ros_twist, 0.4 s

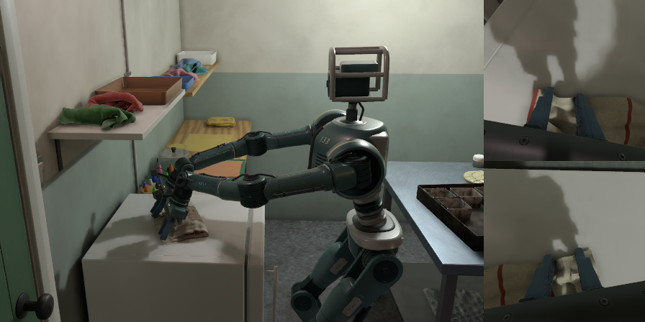R 733 -47 17, 55 20 -81, 34 -94 0, 30. L 664 127 16, 42 15 -89, 33 -94 0, 30. Base. Camera 320 1575 773, 5 -95 -32, -100 -5 0

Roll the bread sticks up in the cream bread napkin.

right_twist: {linear: {x: -0.003, y: 0.006, z: 0.000}, angular: {x: 0.00, y: -0.01, z: 0.00}}
right_gripper: {position: 0.019}
left_twist: {linear: {x: 0.000, y: -0.007, z: 0.000}, angular: {x: 0.00, y: -0.01, z: 0.00}}
left_gripper: {position: 0.019}
cmd_vel: {linear: {x: 0.000, y: 0.000}, angular: {z: 0.000}}
